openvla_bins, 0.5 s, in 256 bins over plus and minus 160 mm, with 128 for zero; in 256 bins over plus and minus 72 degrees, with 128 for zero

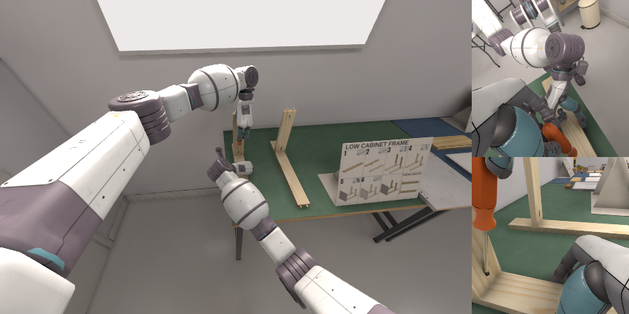R 30 69 930, -7 20 98, 99 -7 9, 34, tips 21 20 153, 21 94 154, 9 56 79. L 27 -114 825, -3 50 86, -14 -86 49, 8, tips 23 -46 151, 37 -87 157, 8 -63 149. Base. Head 2 46. Camera 1537, 0 -70 -72

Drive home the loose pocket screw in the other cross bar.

128 128 128 128 128 128 41 128 128 128 128 128 128 128 128 128 126 129 127 131 124 122 60 126 135 130 126 131 127 129 116 131 128 128 128 128 128
